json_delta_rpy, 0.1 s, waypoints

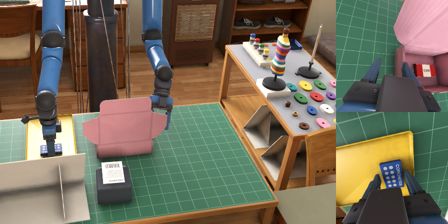R 612 -294 27, 0 0 -100, 100 -2 0, 67. L 617 146 83, 64 -22 -74, -14 -98 17, 60. Base. Camera 2059 -242 1190, -79 23 -57, 24 97 6

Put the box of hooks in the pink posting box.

{"right": {"position": {"x": 1.6, "y": 0.0, "z": -6.0}, "rotation": {"roll": 0.0, "pitch": -0.1, "yaw": 0.0}}, "left": {"position": {"x": -0.1, "y": -0.1, "z": -8.3}, "rotation": {"roll": 1.2, "pitch": 0.8, "yaw": 0.0}}, "base": {"forward": -0.2, "left": 0.2, "turn_left": 0.0}}
